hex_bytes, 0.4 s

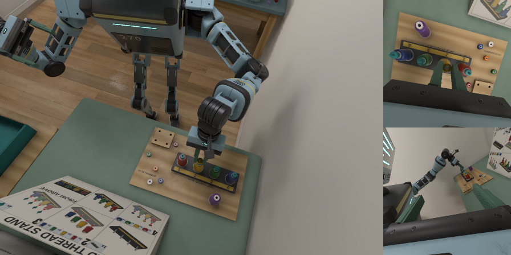R -459 463 523, 93 11 -34, -36 36 -86, 110. L 65 640 214, -10 94 -32, -95 0 30, 19. Base. Camera 778, 5 88 47, 100 -6 0

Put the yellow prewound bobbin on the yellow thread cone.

8008008008008008000007C67FA7FB800800800FFF800800800
